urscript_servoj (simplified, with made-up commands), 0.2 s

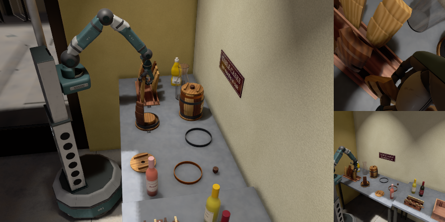R joints 15 39 104 37 6, 502 -99 161, -57 22 -80, 74 -29 -61, 11, tips 17 27 106, 18 61 107, 6 45 68. Torso joints 781. Base. Camera -247 -1673 1169, 42 70 -58, 86 -51 1
servoj([0.2622, 0.6864, 1.8191, 0.6400, 0.1043])
rq_move(225)
set_thumb([0.017, 0.027, 0.106])
set_index([0.018, 0.061, 0.107])
set_middle([0.006, 0.045, 0.068])
set_torso([0.781])
set_base([0.000, 0.000, 0.0000])

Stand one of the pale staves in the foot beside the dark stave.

servoj([0.2631, 0.6386, 1.8208, 0.6849, 0.1041])
rq_move(255)
set_thumb([0.017, 0.031, 0.105])
set_index([0.018, 0.058, 0.106])
set_middle([0.006, 0.044, 0.066])
set_base([0.000, 0.000, 0.0003])
